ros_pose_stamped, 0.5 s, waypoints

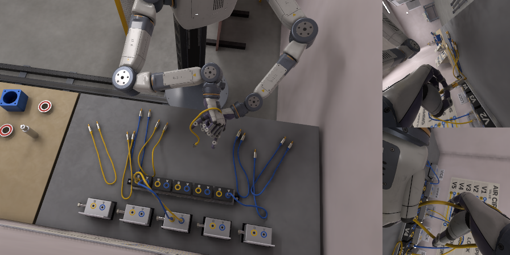R 627 -218 219, 36 -73 -57, 91 41 5, 66, tips 15 -8 124, 15 101 125, 7 43 74, -10 40 66, -21 39 60. L 592 -186 112, 61 -72 -33, 76 65 -1, 1, tips 18 -35 106, 19 -56 109, 6 -45 63, -10 -43 56, -22 -42 51. Base. Camera 962 -377 1184, -36 12 -92, 34 94 -1
right_pose: {position: {x: 0.6270, y: -0.2180, z: 0.2191}, orientation: {x: 0.492, y: 0.738, z: -0.231, w: 0.400}}
right_gripper: {position: 0.0655}
right_thumb: {thumb_x: 0.0152, thumb_y: -0.0081, thumb_z: 0.1243}
right_index: {index_x: 0.0154, index_y: 0.1014, index_z: 0.1252}
right_middle: {middle_x: 0.0065, middle_y: 0.0434, middle_z: 0.0742}
right_ring: {ring_x: -0.0096, ring_y: 0.0402, ring_z: 0.0662}
right_little: {little_x: -0.0213, little_y: 0.0390, little_z: 0.0595}
left_pose: {position: {x: 0.5925, y: -0.1860, z: 0.1123}, orientation: {x: 0.339, y: 0.743, z: -0.244, w: 0.523}}
left_gripper: {position: 0.0008}
left_thumb: {thumb_x: 0.0178, thumb_y: -0.0348, thumb_z: 0.1060}
left_index: {index_x: 0.0187, index_y: -0.0560, index_z: 0.1087}
left_middle: {middle_x: 0.0064, middle_y: -0.0453, middle_z: 0.0627}
left_ring: {ring_x: -0.0100, ring_y: -0.0430, ring_z: 0.0561}
left_little: {little_x: -0.0220, little_y: -0.0422, little_z: 0.0506}
base: {forward: 0.0000, left: 0.0000, turn_left: 0.000}

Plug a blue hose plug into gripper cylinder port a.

right_pose: {position: {x: 0.6286, y: -0.2207, z: 0.2177}, orientation: {x: 0.491, y: 0.738, z: -0.231, w: 0.402}}
right_gripper: {position: 0.0656}
right_thumb: {thumb_x: 0.0155, thumb_y: -0.0080, thumb_z: 0.1247}
right_index: {index_x: 0.0154, index_y: 0.1017, index_z: 0.1253}
right_ring: {ring_x: -0.0097, ring_y: 0.0402, ring_z: 0.0656}
right_little: {little_x: -0.0208, little_y: 0.0389, little_z: 0.0593}
left_pose: {position: {x: 0.5925, y: -0.1858, z: 0.1127}, orientation: {x: 0.340, y: 0.743, z: -0.244, w: 0.522}}
left_gripper: {position: 0.0004}
left_thumb: {thumb_x: 0.0208, thumb_y: -0.0568, thumb_z: 0.0919}
left_index: {index_x: 0.0235, index_y: -0.0340, index_z: 0.0919}
left_middle: {middle_x: 0.0064, middle_y: -0.0450, middle_z: 0.0630}
left_ring: {ring_x: -0.0103, ring_y: -0.0425, ring_z: 0.0559}
left_little: {little_x: -0.0217, little_y: -0.0422, little_z: 0.0505}
